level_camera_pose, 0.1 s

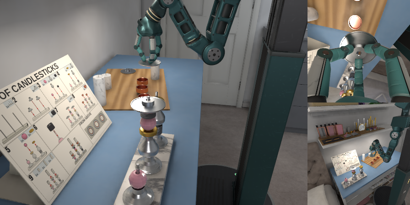R -15 303 995, 0 100 0, 96 1 -29, 25, tips 0 -21 152, 19 11 152, -17 10 152. Base. Camera 1285, 0 45 89, 100 -1 0
R496576499500600500596501471025t500500500i500500500m500500500 B500500500

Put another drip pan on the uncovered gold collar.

R497575485500600499599500488010t500513495i484491492m516491492
